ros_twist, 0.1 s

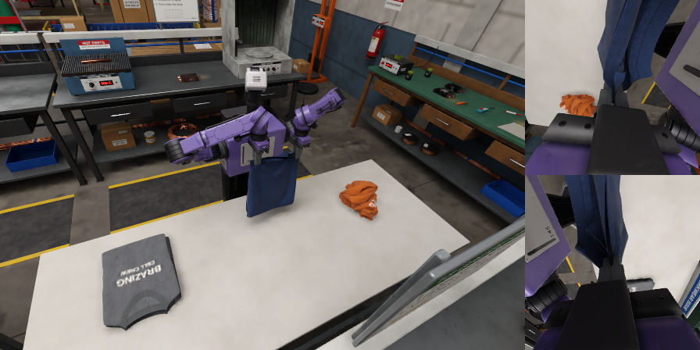R 322 -110 1223, 0 0 -100, 100 2 0, 5. L 321 106 1191, 0 0 -100, -100 -2 0, 8. Base. Camera 1059 -524 1909, -63 39 -67, 46 88 7

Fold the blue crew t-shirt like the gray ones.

right_twist: {linear: {x: 0.000, y: 0.000, z: 0.000}, angular: {x: 0.00, y: 0.00, z: 0.00}}
right_gripper: {position: 0.000}
left_twist: {linear: {x: -0.002, y: -0.005, z: 0.000}, angular: {x: -0.04, y: 0.00, z: -0.04}}
left_gripper: {position: 0.007}
cmd_vel: {linear: {x: -0.155, y: 0.004}, angular: {z: -0.63}}
